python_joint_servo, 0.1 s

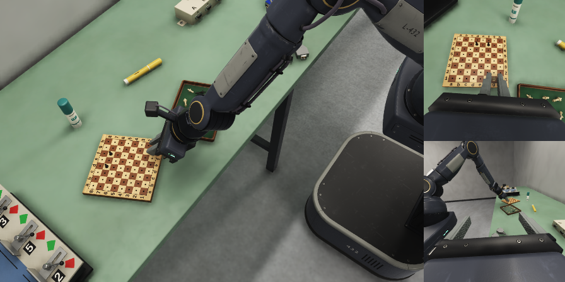R joints 15 45 3 99 60 79 38, 454 -62 215, -9 99 -7, 100 8 -2, 110. L joints 22 46 -31 89 114 16 59, 535 574 39, 59 29 -75, 45 -90 0, 13. Torso joints 524. Camera 134 809 755, 36 -39 -85, -79 -61 -5
right.servo_j([0.264, 0.781, 0.056, 1.735, 1.049, 1.380, 0.665])
right.gripper.move(0.110)
left.servo_j([0.390, 0.810, -0.533, 1.555, 1.983, 0.282, 1.032])
left.gripper.move(0.013)
torso.move(0.524)

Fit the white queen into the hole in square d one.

left.servo_j([0.420, 0.773, -0.481, 1.555, 1.852, 0.251, 1.113])
left.gripper.move(0.016)
